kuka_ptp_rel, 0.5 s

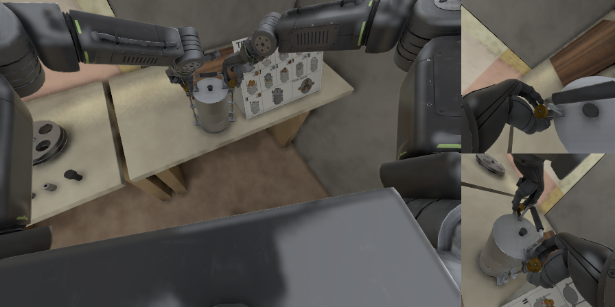R joints 105 36 -119 90 96 -33 11, 597 -104 206, 0 0 -100, 73 68 0, 26, tips 12 20 104, 20 58 106, 5 58 105, -8 34 52, -18 33 46. L joints 106 12 -120 85 70 -73 108, 603 53 205, 0 0 -100, -87 -49 0, 26, tips 13 -20 104, 20 -58 105, 5 -58 105, -8 -34 52, -18 -33 46. Torso joints 767. Base. Camera 118 -13 617, 45 -8 -89, -17 -98 0

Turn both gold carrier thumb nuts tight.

R: PTP_REL {A1 -0.02, A2 -0.01, A3 -0.02, A4 -0.07, A5 0.12, A6 0.02, A7 -0.14}
R: GRIP(18.6)
R: SET_thumb({thumb_x 0.8, thumb_y 4.8, thumb_z 0.0})
R: SET_index({index_x 0.0, index_y -6.1, index_z 0.0})
R: SET_middle({middle_x 0.0, middle_y -4.3, middle_z 0.1})
R: SET_ring({ring_x 0.0, ring_y 0.0, ring_z 2.7})
R: SET_little({little_x -0.2, little_y 0.9, little_z 2.8})
L: PTP_REL {A1 0.09, A2 0.14, A3 0.02, A4 0.20, A5 -0.06, A6 0.06, A7 -0.05}
L: GRIP(18.6)
L: SET_thumb({thumb_x -1.0, thumb_y -4.9, thumb_z 0.0})
L: SET_index({index_x 0.0, index_y 4.9, index_z 0.0})
L: SET_middle({middle_x 0.0, middle_y 4.0, middle_z 0.5})
L: SET_ring({ring_x 0.1, ring_y 0.8, ring_z 2.5})
L: SET_little({little_x -0.4, little_y 0.0, little_z 3.7})
